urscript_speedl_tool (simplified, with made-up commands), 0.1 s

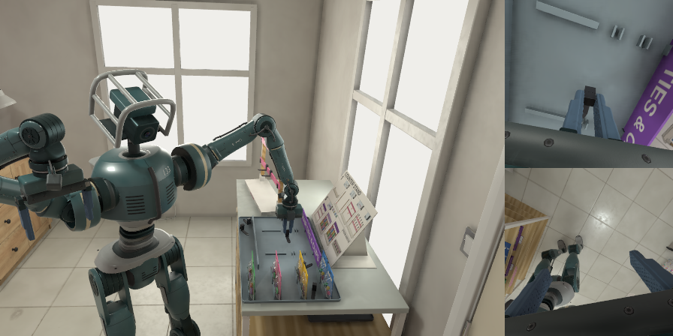R -402 425 672, 0 100 -1, -70 0 -71, 110. L 186 862 1364, 0 100 0, 99 0 12, 15. Base. Camera 933, 1 38 92, 100 -3 0

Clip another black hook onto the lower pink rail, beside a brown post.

right: speedl(in_tool([0.000, 0.000, 0.000, 0.00, 0.00, 0.00]), a=5)
right: rq_move(0)
left: speedl(in_tool([0.048, -0.009, 0.000, 0.01, 0.01, 0.69]), a=5)
left: rq_move(255)
set_base([0.000, 0.000, 0.00])
